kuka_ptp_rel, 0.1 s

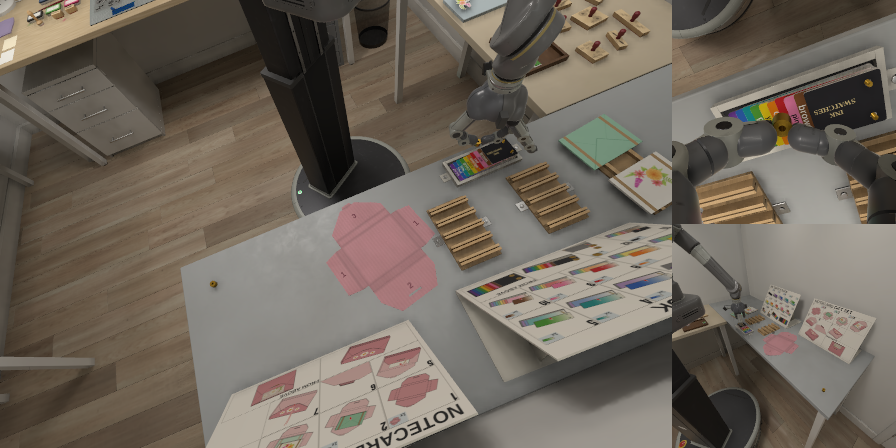R joints -37 64 -43 120 73 45 -113, 489 -22 873, -1 0 -100, 84 54 0, 7, tips 0 -18 158, 30 108 170, 0 13 160, -30 113 167. Torso joints 925. Base. Camera 562 -574 1516, -35 26 -90, 81 57 -16

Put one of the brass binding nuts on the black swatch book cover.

PTP_REL {A1 0.03, A2 -0.69, A3 1.37, A4 -1.01, A5 -1.39, A6 -1.55, A7 -7.64}
GRIP(0.0)
